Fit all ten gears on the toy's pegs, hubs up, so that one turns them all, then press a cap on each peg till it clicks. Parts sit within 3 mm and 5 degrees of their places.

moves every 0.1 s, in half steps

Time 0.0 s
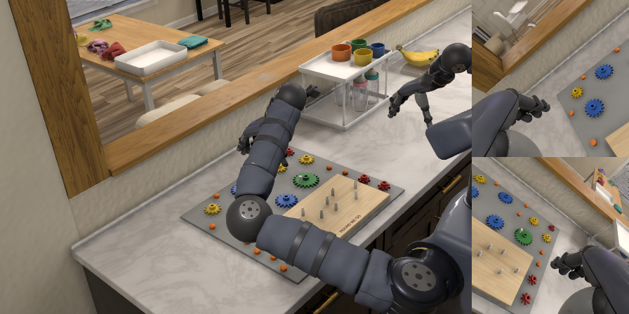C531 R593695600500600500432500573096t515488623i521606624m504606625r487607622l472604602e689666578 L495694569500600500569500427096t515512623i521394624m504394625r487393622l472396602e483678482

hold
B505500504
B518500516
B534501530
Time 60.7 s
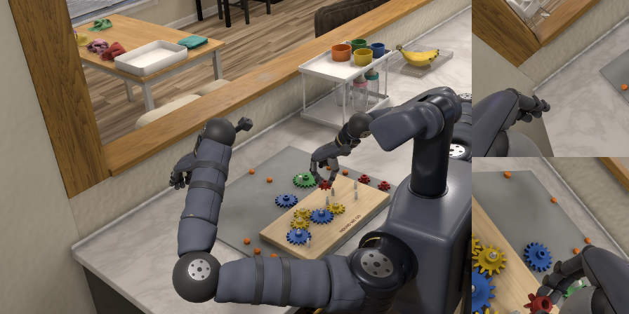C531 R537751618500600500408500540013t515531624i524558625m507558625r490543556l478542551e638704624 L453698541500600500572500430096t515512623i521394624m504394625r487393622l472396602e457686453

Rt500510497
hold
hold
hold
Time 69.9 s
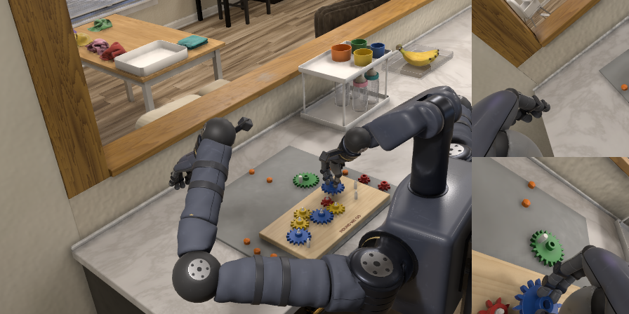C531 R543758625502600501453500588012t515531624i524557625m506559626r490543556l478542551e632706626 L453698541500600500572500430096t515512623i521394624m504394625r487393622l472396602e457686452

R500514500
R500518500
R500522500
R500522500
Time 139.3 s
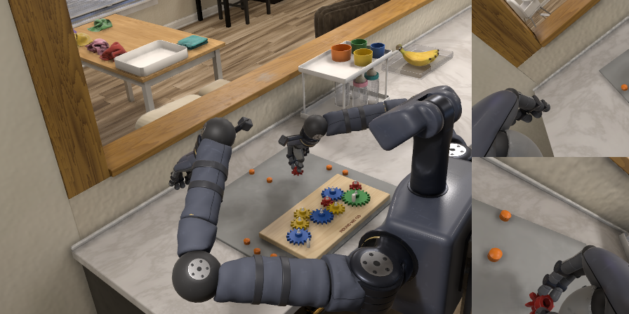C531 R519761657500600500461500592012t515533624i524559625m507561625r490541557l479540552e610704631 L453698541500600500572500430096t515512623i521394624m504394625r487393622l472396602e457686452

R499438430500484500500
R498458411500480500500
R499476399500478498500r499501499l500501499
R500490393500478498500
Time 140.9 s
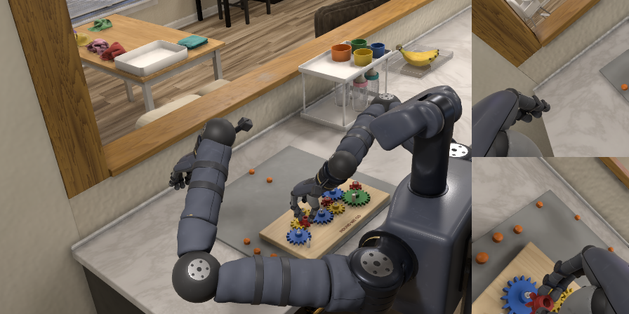C531 R518751574499600501419499559012t515533624i524559625m507561625r490542556l478542551e581701627 L453698541500600500572500430096t515512623i521394624m504394625r487393622l472396602e457686452

R500500472498500498500
R500500488
hold
hold
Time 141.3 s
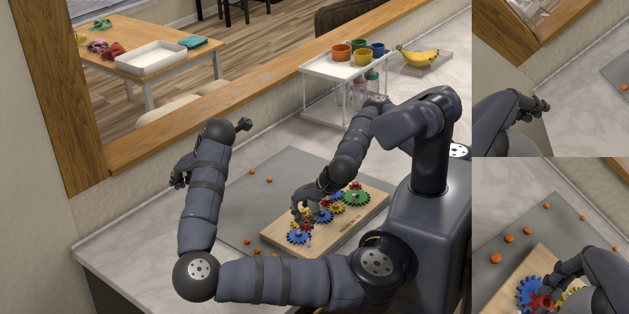C531 R518751570500600500419500559012t515533624i524559625m507561625r490542556l478542551e577701626 L453698541500600500572500430096t515512623i521394624m504394625r487393622l472396602e457686452

hold
hold
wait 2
R501504494500502502500
R502510488500504502500
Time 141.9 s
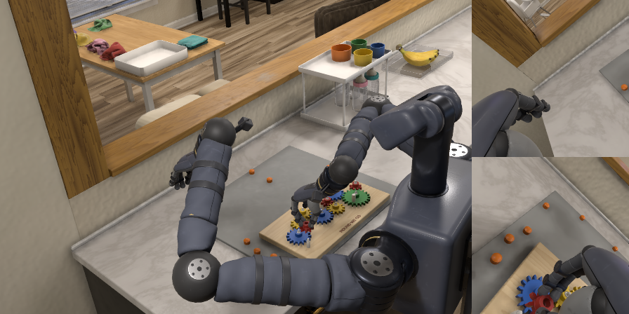C531 R518752569499600500420500560012t515533624i524559625m507561625r490542556l478542551e576701626 L453698541500600500572500430096t515512623i521394624m504394625r487393622l472396602e457686452

R504520481500508502500
R503526479500512502500
R502526486
R499520494500504500500
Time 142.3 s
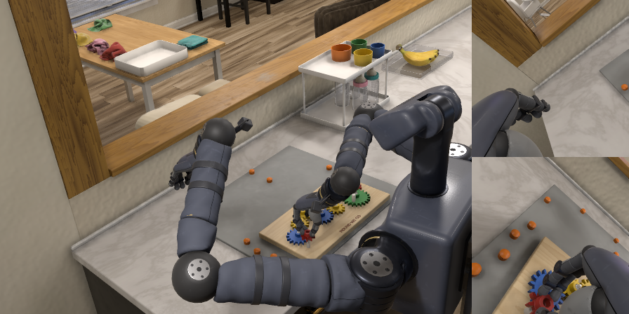C531 R518757566499600500424499565012t515533624i524559625m507561625r490542556l478542551e571705624 L453698541500600500572500430096t515512623i521394624m504394625r487393622l472396602e457686452

R502516500500502500500
R502514500
R500512500
R500514500
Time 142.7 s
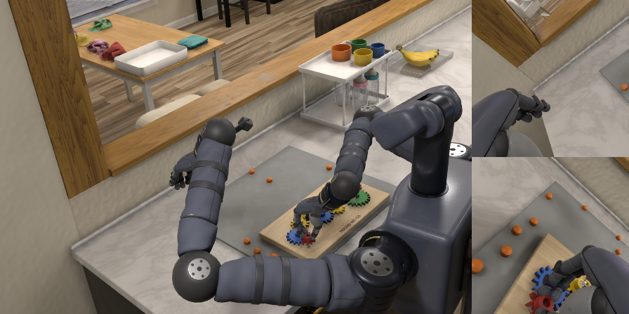C531 R518760566498600500424499565012t515533624i524559625m507561625r490542556l478542551e570707623 L453698541500600500572500430096t515512623i521394624m504394625r487393622l472396602e457686452

R500518500
R500522500
R500520500
R500516500
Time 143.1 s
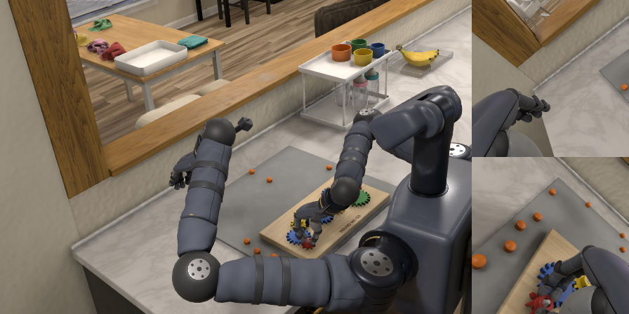C531 R518764566499600500424499565012t515533624i524559625m507561625r490542556l478542551e570709623 L453698541500600500572500430096t515512623i521394624m504394625r487393622l472396602e457686452

R500508500
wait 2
Rt501511497i499494498m499495498r500501500
R500498500t500504499i500498499m500498499
Rt500499500i500501500m500501500r500499500
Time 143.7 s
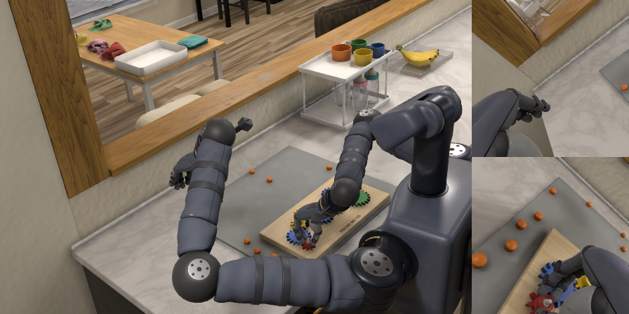C531 R518764566498600500424499565013t515533624i524559625m506562625r490543556l478542551e570710623 L453698541500600500572500430096t515512623i521394624m504394625r487393622l472396602e457686452

Rt500498500i500502500m501502500r500499500
Rt500497500i499503500m500503500
Rt500496500i500504500m500504500
Rt500492500i500510500m500509500r500500503l500498504
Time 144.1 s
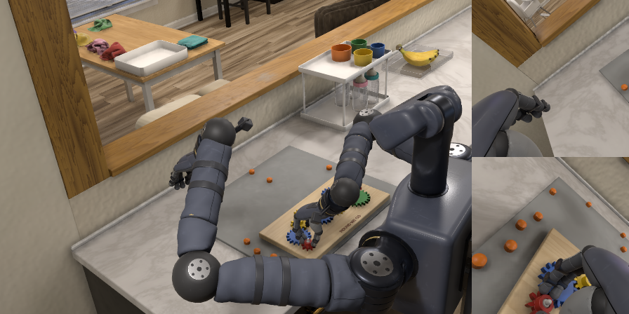C531 R518764566498600500424499565022t515528624i524564625m506566625r490542556l478542551e570709623 L453698541500600500572500430096t515512623i521394624m504394625r487393622l472396602e457686452

R500498500m500506500r500499503l500499503
R500490500r500499507l501498505
R500478500l501500503
R496460497r500500504l500500503
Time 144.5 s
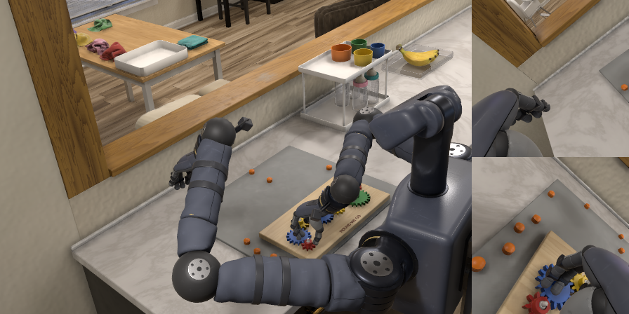C531 R518761566498600500424499565034t515523624i524571625m506571625r490540563l478540557e570708623 L453698541500600500572500430096t515512623i521394624m504394625r487393622l472396602e457686452

R491450491500498500500r500500502l500500502
R479458481500486500500r500500502
R468474472500474500500
R463492469500466498500l501500501
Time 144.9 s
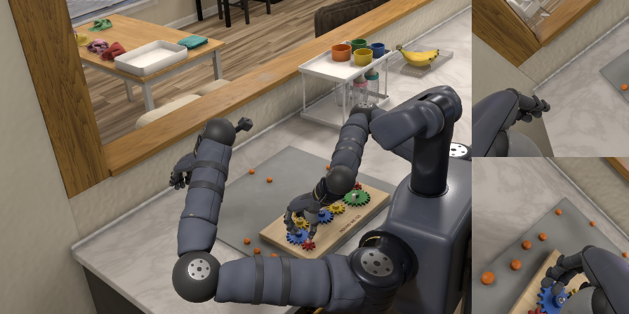C531 R513754561499600500416499555034t515522624i524571625m506571625r490540565l478540558e567703622 L453698541500600500572500430096t515512623i521394624m504394625r487393622l472396602e457686452

R463504469500464500500r500500501
R466514470500464500500
R468520472500464500500l500499501
R470528474500464500500
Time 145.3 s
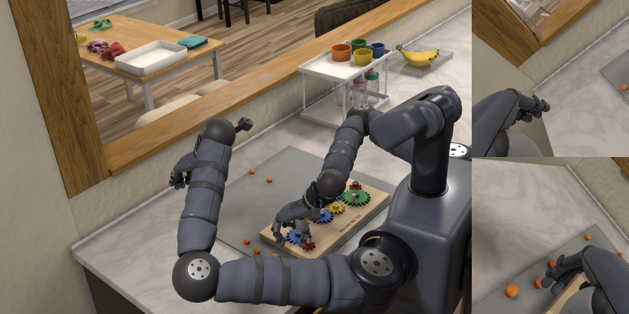C531 R505757555500600500405500531034t515522624i524571625m506571625r490540566l479539560e565704621 L453698541500600500572500430096t515512623i521394624m504394625r487393622l472396602e457686452

R472532475500464500500
R475534479500468500500
R479534481500474500500
R486528486500484500500
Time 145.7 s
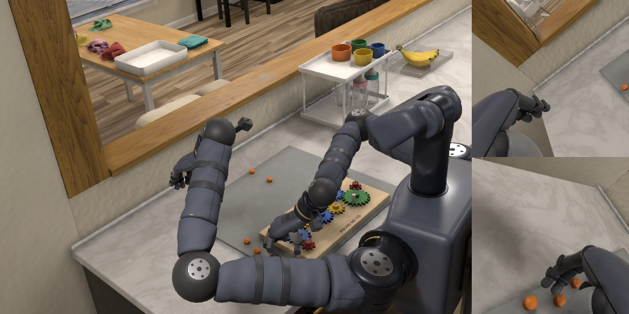C531 R500764550500600500400500509034t515522624i524571625m506571625r490540566l478539560e563707620 L453698541500600500572500430096t515512623i521394624m504394625r487393622l472396602e457686452

R491518491
R495510495
hold
hold
hold
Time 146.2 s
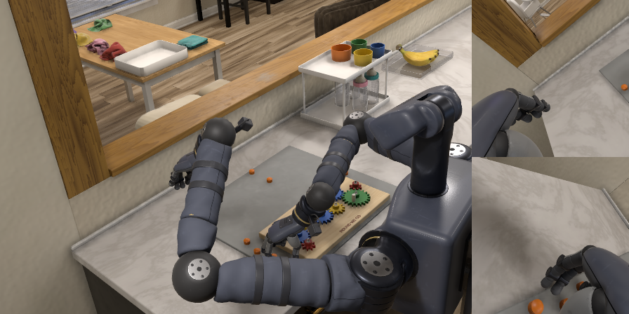C531 R499766549500600500400500508034t515522624i524571625m506571625r490540566l478539560e562709619 L453698541500600500572500430096t515512623i521394624m504394625r487393622l472396602e457686452

R500508502t500504500i500495500m500496500
R500518502
R500524502t500504500i500495500m500496500
R500524502t500504500i500495500m500496500
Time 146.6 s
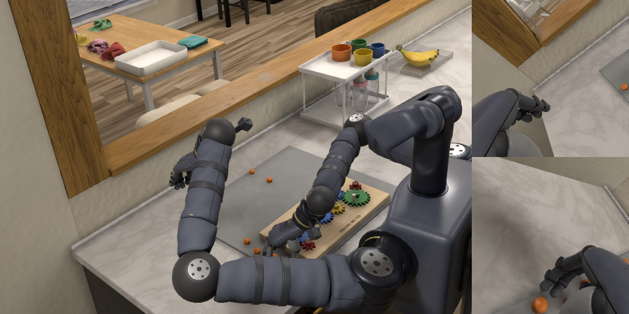C531 R499770550500600500400500508025t515527624i524566625m506566625r490540566l478539560e562711619 L453698541500600500572500430096t515512623i521394624m504394625r487393622l472396602e457686452

R500520500i500495500m500496500
R500512500t500504500i500495500m500496500
Rt500504500i500495500m500496500
Rt500504500i500495500m500496500
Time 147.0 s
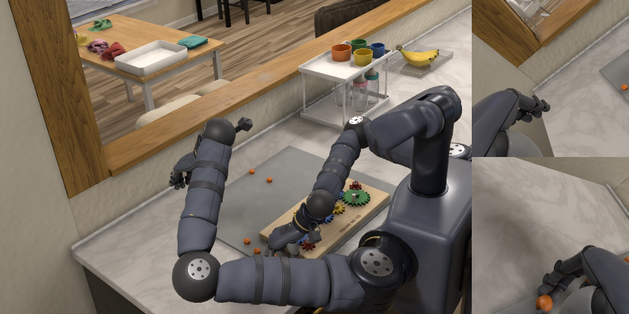C531 R499772550500600500400500508015t515531624i524560626m506561625r490540566l478539560e563713619 L453698541500600500572500430096t515512623i521394624m504394625r487393622l472396602e457686452

Rt500501500m500496500
Rt500499500i499500500m500495500
Rt501503499i499498499m500499500
Rt501509498i499496499m500499499r500500498l500501499
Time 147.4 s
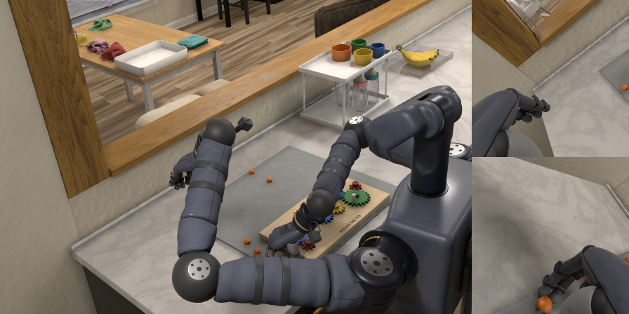C531 R499772550500600500400500508014t515530624i524559626m506559625r490540566l478539560e563713619 L453698541500600500572500430096t515512623i521394624m504394625r487393622l472396602e457686452

Rt501511497i499495498r500500497l501500497
Rm500498499r500500497l501501497
Rt501508498i499495498m499496498r500500497
Rr500500497l501500498
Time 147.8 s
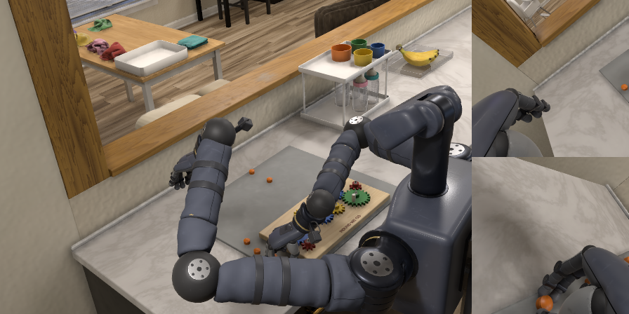C531 R499772550500600500400500508012t515532624i524559625m506559625r490540562l479540557e563713619 L453698541500600500572500430096t515512623i521394624m504394625r487393622l472396602e457686452

R500498500t501508498r500500497l500500498
R500488500i499494499r500500497l500500498
R504476501t501509498r500500497l500500498
R516460512500494500500l500501498
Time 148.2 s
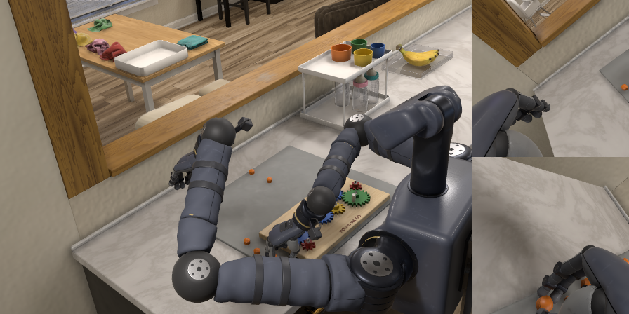C531 R500769550500600500400500508012t514532624i524558626m506559625r490540559l479540554e563711619 L453698541500600500572500430096t515512623i521394624m504394625r487393622l472396602e457686452

R530448528500488500500i499494498r500501498l500501498
R549446546500486500500r500501498l500501498
R562452558500484500500
R562462556500484500500t501511497m500496498r500501499l500501499
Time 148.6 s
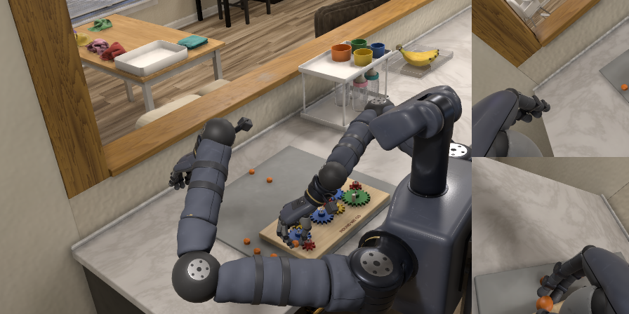C531 R511758560499600501400499497012t514532624i524558626m506559625r490541557l478541551e578703627 L453698541500600500572500430096t515512623i521394624m504394625r487393622l472396602e457686452

R553472545500488500500i499494498m500495498
R534482530500494498500r499502499
R519488518t502511497
R507494507
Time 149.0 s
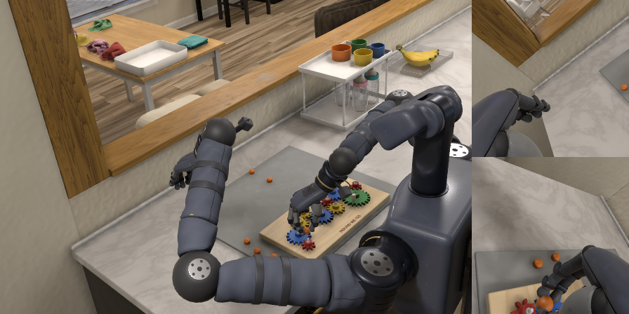C531 R517754566500600500400500493011t514532624i524558626m506559625r490543556l478542551e593700630 L453698541500600500572500430096t515512623i521394624m504394625r487393622l472396602e457686452

hold
hold
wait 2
R502510498
R504518497
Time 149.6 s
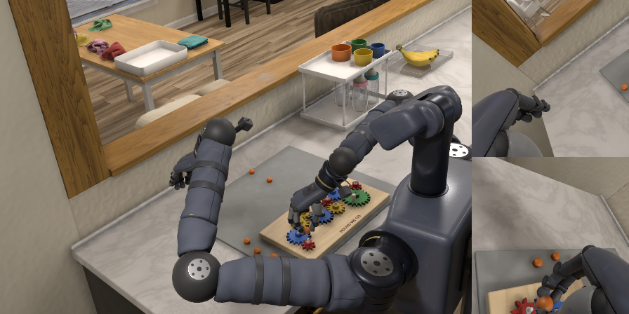C531 R517755566500600500400500493011t514532624i524558626m506559625r490543556l478542551e594700630 L453698541500600500572500430096t515512623i521394624m504394625r487393622l472396602e457686452

R506524497
R504524497
R502520500
R502514500
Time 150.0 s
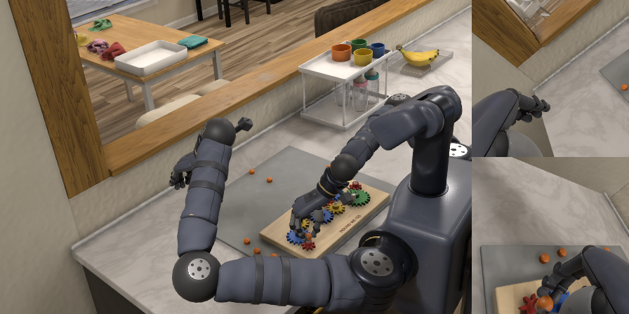C531 R518760566500600500400500493011t514532624i524558626m506559625r490543556l478542551e594703630 L453698541500600500572500430096t515512623i521394624m504394625r487393622l472396602e457686452

R500512500
R500510500
hold
hold
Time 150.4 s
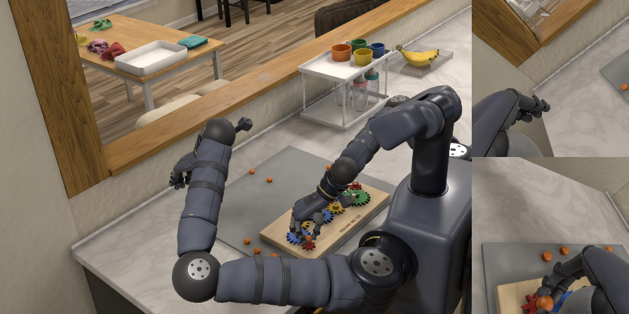C531 R518761566500600500400500493011t514533624i524557626m506559625r490543556l478542551e594705630 L453698541500600500572500430096t515512623i521394624m504394625r487393622l472396602e457686452

R500500500t501508498i499495498m500497499
R500498500t500503499i500498499m500499499
Rt500499500i500501500m500501500
Rt500498500i500502500m500502500
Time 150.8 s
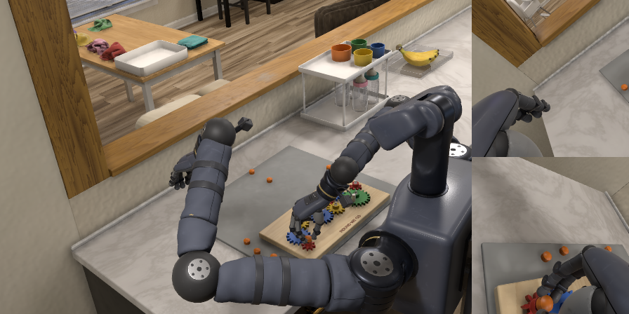C531 R518761566500600500400500493013t514531624i525558626m506560625r490543556l478542551e594704630 L453698541500600500572500430096t515512623i521394624m504394625r487393622l472396602e457686452

Rt500497500i500504500m500503500
Rt500496500i500504500m500504500
Rt501492500i499512500m500509500r500498504l501498502
R500498500r500499504l500499503
